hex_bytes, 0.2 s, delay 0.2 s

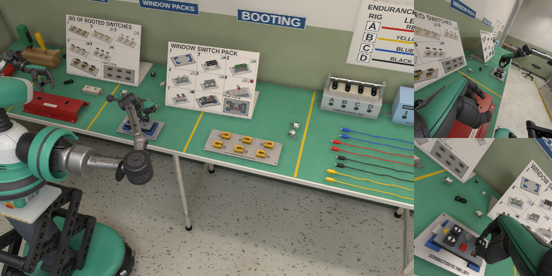R -347 1268 1254, 1 100 0, 35 0 94, 7, tips 15 31 124, 15 61 126, 7 45 62, -10 43 56, -22 42 50. L -805 1194 1398, 35 57 -74, -91 1 -43, 17, tips 15 -24 124, 15 -69 125, 6 -43 74, -10 -40 66, -21 -39 60. Base. Camera 1338, -4 75 66, 100 6 0

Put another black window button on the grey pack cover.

7FD80382D800800800FFF800800800800800800800800800800800800800800800800800800800800800D28800800800800800800800800800800800800800800800800800800
